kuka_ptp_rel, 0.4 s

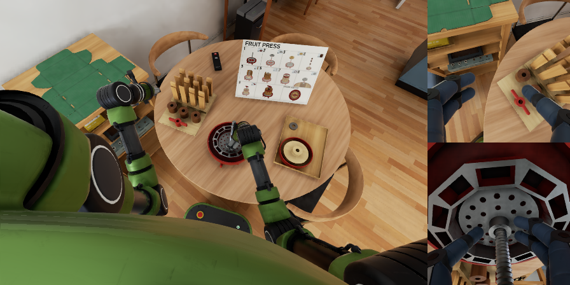R joints -31 3 96 -12 -58 -135, 495 48 801, 0 30 -95, -100 8 2, 42, tips 0 -30 145, 12 29 146, -12 29 146. L joints 34 -2 130 33 -88 99, 488 440 999, 40 40 -82, 70 -71 0, 65, tips 0 41 145, 12 -41 147, -12 -41 147. Torso joints 635. Base. Camera 91 19 1619, 41 12 -91, 29 -96 0

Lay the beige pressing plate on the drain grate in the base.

R: PTP_REL {A1 5.89, A2 -2.72, A3 8.61, A4 1.87, A5 -5.48, A6 -3.17}
R: GRIP(54.5)
R: SET_thumb({thumb_x 0.0, thumb_y -0.2, thumb_z -0.9})
L: GRIP(65.0)
